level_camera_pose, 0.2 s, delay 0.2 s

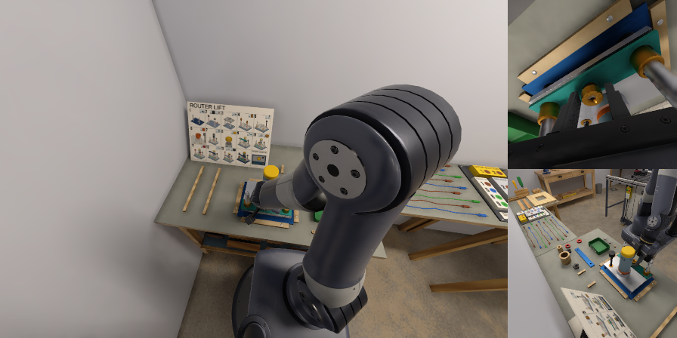R 53 631 310, 9 94 33, -91 -6 41, 38. Base. Head 9 52. Camera 707, 0 79 62, 100 0 0
R513658327509594533409494541038 B500500500 E500500

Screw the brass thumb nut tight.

R514658327500594534404510473024 E499500
